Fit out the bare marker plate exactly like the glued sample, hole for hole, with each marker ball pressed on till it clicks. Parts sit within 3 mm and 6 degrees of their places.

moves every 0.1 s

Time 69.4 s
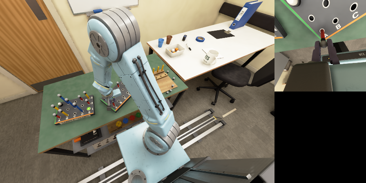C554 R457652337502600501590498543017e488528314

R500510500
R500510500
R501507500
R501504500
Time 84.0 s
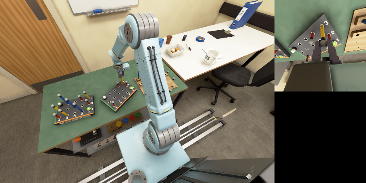C554 R468644391500600500590500543017e505537342

hold
R500505500
R500510500
R500510500
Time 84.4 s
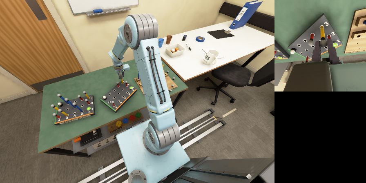C554 R468647391500600500590500543017e504538343

R500507499
hold
R500501500
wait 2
R500501500500500500513
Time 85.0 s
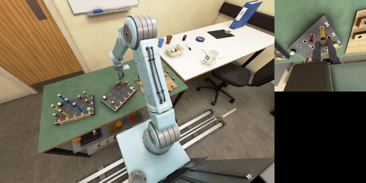C554 R468648391500600500590500543017e504539344

hold
hold
hold
hold
hold
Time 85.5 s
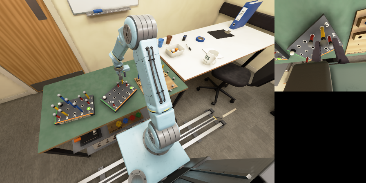C554 R468648391500600500590500543030e504539344

R499498499
R499495499
R499488499
R501482501500499500500
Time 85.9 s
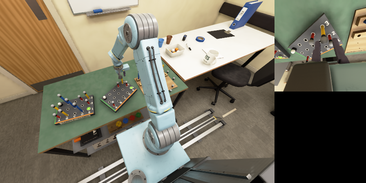C554 R468644391500600500590500543030e504538343

R511481504500496500500
R523483508500492500500
R536488513499488500500
R544491516500485500500
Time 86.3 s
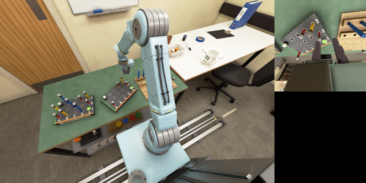C554 R480638395500600500583500555030e512535341

R548495517500484500500
R548497516500484499500
R548498517500483499500
R548499517500483500500
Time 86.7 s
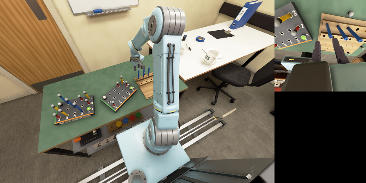C554 R501636403500600500566500575030e525534343

R549499518500483500500
R549500517500484500500
R549501517500484500500
R548501517500483500500
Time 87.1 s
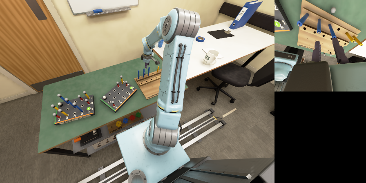C554 R523636410500600500546500589030e538536346

R548502518500483499500
R549503517500483499500
R548505517500484500500
R548506517501484500500
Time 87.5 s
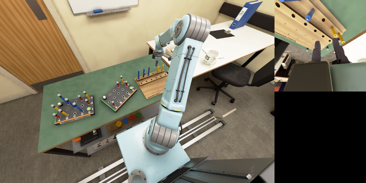C554 R544638418500600499522501598030e550542349

R547509516501484500500
R548512516500483500500e532522509
R546516516500484500500e531525511
R543521516500486499500
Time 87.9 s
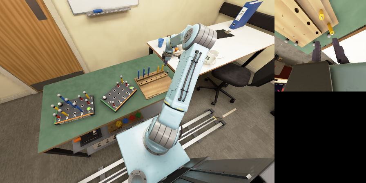C554 R564644425500600500497500600030e563551353

R539528514500487499500
R532534512500489500500
R521535507501493500500
R510531504501496500500
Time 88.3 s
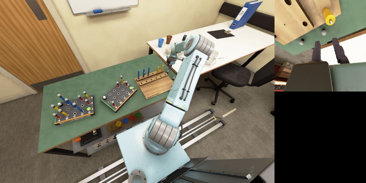C554 R576659429500600500483500599030e572564358

R503520502
R501511500
R500504499
R500502500
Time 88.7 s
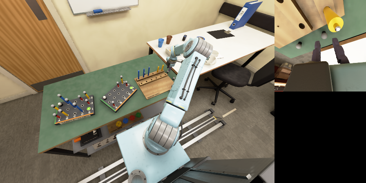C554 R577663429500600500482500598030e573568360

hold
hold
hold
R499507500
R499513500
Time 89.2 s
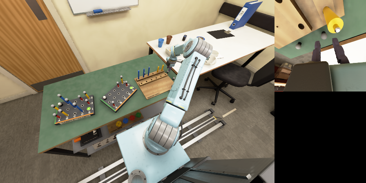C554 R577664429500600500482500598030e573568361

R499516500
R500514500
R500511501
R500507501
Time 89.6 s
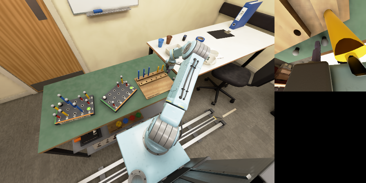C554 R576671429500600500482500598030e573572362

R499504501
R500502501
hold
hold
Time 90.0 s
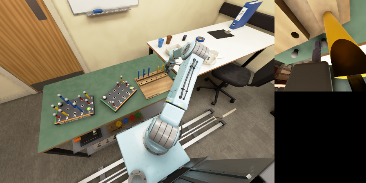C554 R576672430500600500482500598030e573573363

R500500500500500500470
hold
hold
hold
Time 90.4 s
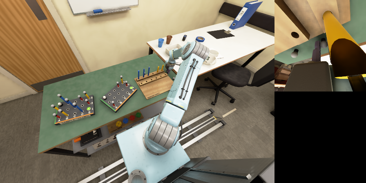C554 R576672430500600500482500598018e573573363

hold
hold
hold
hold
R500495500
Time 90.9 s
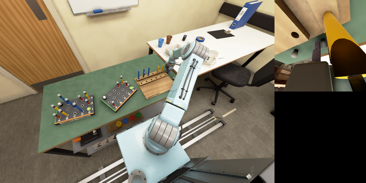C554 R576672430500600500482500598017e573573363

R500490500
R499481499500501500500
R497473499500503500500
R493464499500508500500
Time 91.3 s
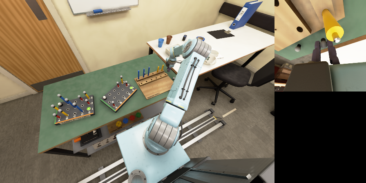C554 R576664430500600501484499599017e572568361

R489462499499514500500
R487468498499517500500
R487476498500517500500
R487483498500517500500
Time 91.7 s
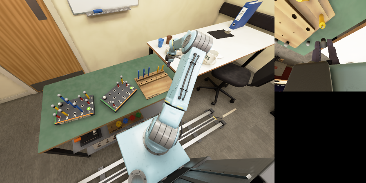C554 R571650429500600500508500600017e566558357

R486486499500518500500
R486490499500517500500
R487491498500517500500
R486493498500518501500
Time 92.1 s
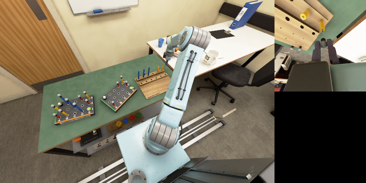C554 R565645428500600500534500594017e561554356

R487494499500518500500
R486495499500517500500
R486495498500517500500e492495499
R486494498500518500500
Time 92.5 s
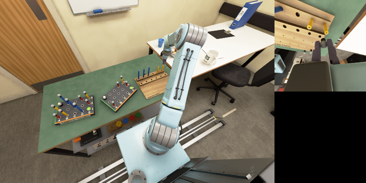C554 R559642428500600500558500581017e556551356

R487495499500518500500
R486497499500517501500
R487497498500517501500
R487497498500517500500
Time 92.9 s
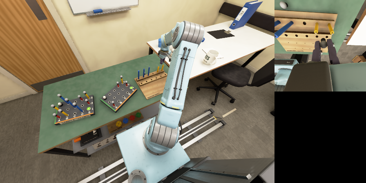C554 R553640427500600500578500563017e551549355

R486499499500517500500
R489503499499514500500
R492506499499511500500
R495507499500506500500
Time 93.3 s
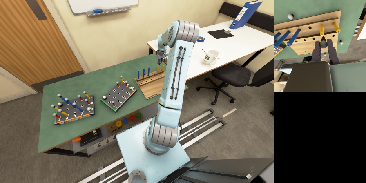C554 R548641426500600500590500544017e547548356

R499506500
R501504500
hold
R500501500
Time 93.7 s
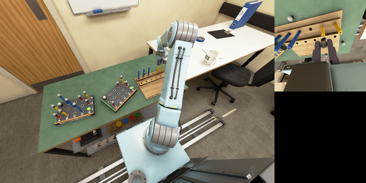C554 R548643426500600500590500543017e546549356

hold
hold
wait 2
R500503500
R501507500
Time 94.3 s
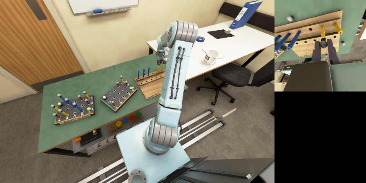C554 R548644426500600500590500543017e546549357

R501508500
R501506500
R500505500
R500504500
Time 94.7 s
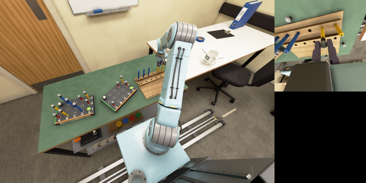C554 R548647426500600500590500543017e547550358

R500503500
hold
hold
hold
R500503500
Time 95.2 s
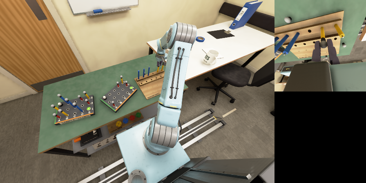C554 R548647426500600500590500543017e547551358

R500506500
R500508500
R499511499
R499511499
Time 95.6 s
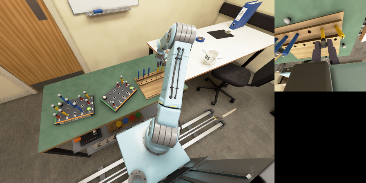C554 R548648427501600501590499543017e547551359

hold
hold
R500502499
R500494499
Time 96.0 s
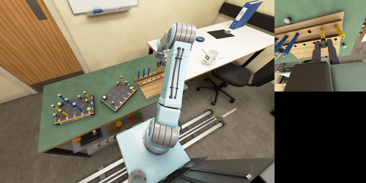C554 R548648426500600500590500543017e547551358

R500483500
R499474498
R490475491
R479480484
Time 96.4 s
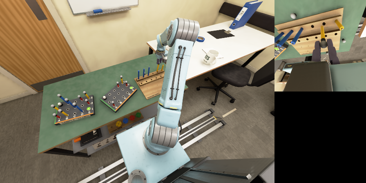C554 R545638424500600500590500543017e545546354

R469486476
R462490470
R459493467
R459495467
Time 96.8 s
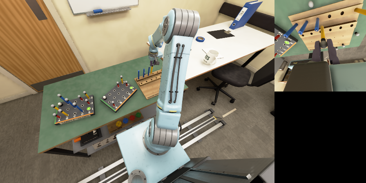C554 R529634411500600500590500543017e537536345

R459496466
R458496466
R459497467
R459498467
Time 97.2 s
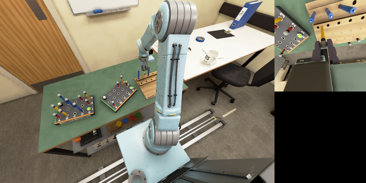C554 R510633396500600500590499543017e528529336

R459498467
R458499467
R459499467
R459499466
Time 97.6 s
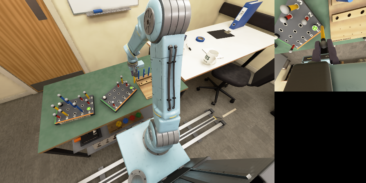C554 R492632381501600500590499543017e520525328

R459499466
R458500467
R459501467500500501500
R458501466
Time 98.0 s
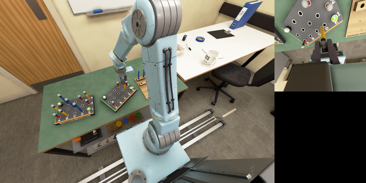C554 R474632366500600500590500543017e512523322

R458501466
R459503467
R460505468
R461507468e480505498
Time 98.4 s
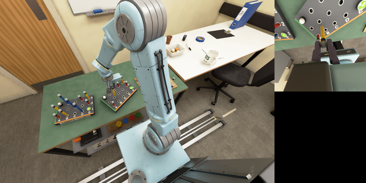C554 R456634352500600501590500543017e503523318

R467510473e481507501
R476513481e482507502
R487512490e488506503
R496508497e494504503
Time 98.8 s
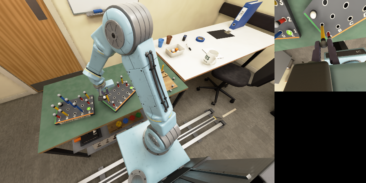C554 R447639345500600500590500543017e496526318

R501504500e498502502
R501502500e499501501
Re499500500
hold
hold
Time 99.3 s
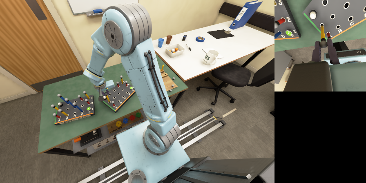C554 R447639345500600500590500543017e495527319

hold
R500504500
R500508500
R500509500
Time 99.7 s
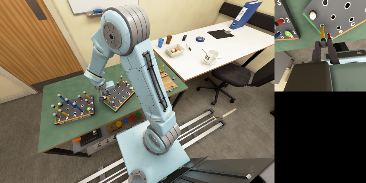C554 R447642345500600500590500543017e494527320

R500507500
R500505500
R500504500
hold
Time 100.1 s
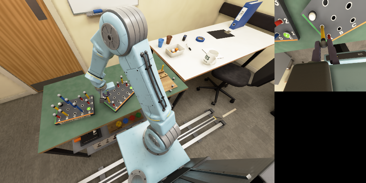C554 R447644345500600501590500543017e493528321

hold
hold
R500505500499500500500
R500510500
R500510500
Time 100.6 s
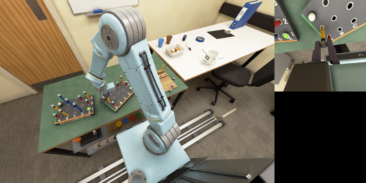C554 R447646345500600500590500543017e492530322

R500507500
R500504500
hold
hold
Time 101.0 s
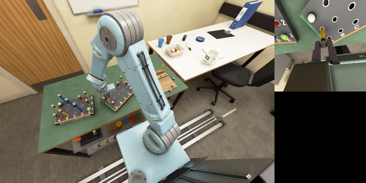C554 R447648345500600500590500543017e490531323

R500500500500500500513
hold
hold
hold
